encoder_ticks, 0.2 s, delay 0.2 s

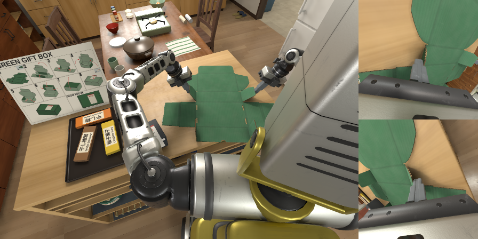R joints 77 31 -77 58 102 -78 22, 577 -161 49, 0 44 -90, 1 -90 -44, 0. L joints 89 33 -104 59 123 -68 18, 575 175 49, 1 -44 -90, 1 -90 44, 0. Torso joints 399. Base. Camera -43 149 662, 58 8 -81, 7 -100 -5
2923,2401,1169,2703,3204,1159,2299,0,3065,2425,868,2718,3442,1277,2251,0,399,0,0,2048

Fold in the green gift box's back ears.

2948,2346,1155,2712,3187,1161,2371,0,3094,2371,856,2736,3430,1287,2329,1,399,0,0,2048
